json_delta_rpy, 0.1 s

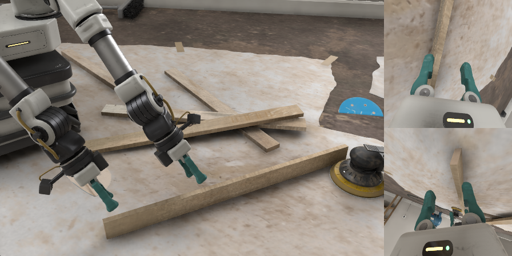R 602 102 108, 48 31 -82, -88 19 -44, 52. L 644 299 108, 48 34 -81, 87 -19 44, 52. Camera 1142 -80 655, -67 50 -56, 59 81 1

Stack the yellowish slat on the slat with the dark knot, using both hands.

{"right": {"position": {"x": 0.1, "y": 0.1, "z": -13.6}, "grip": 0.49}, "left": {"position": {"x": 1.0, "y": 0.4, "z": -13.5}, "rotation": {"roll": 0.2, "pitch": 0.2, "yaw": 0.0}, "grip": 0.49}}
